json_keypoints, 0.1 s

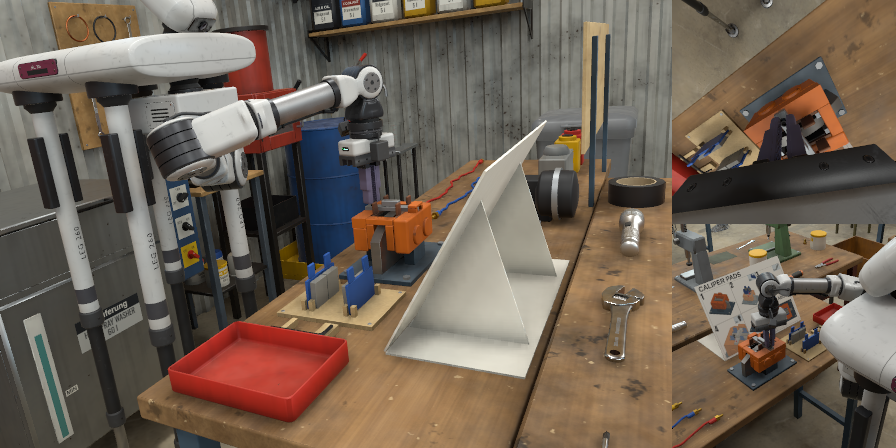R 620 2 138, 0 0 -100, 34 94 0, 9. Base. Camera 1107 -962 400, -49 82 -28, 87 48 -11
{"arm": {"points": [619.7, 1.7, 258.0, 614.7, -11.3, 138.0, 624.4, 15.5, 138.1]}, "base": [0.0, 0.0, 0.000]}

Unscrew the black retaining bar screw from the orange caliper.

{"arm": {"points": [620.2, 1.1, 258.0, 622.6, -9.2, 138.0, 618.7, 10.5, 138.0]}}
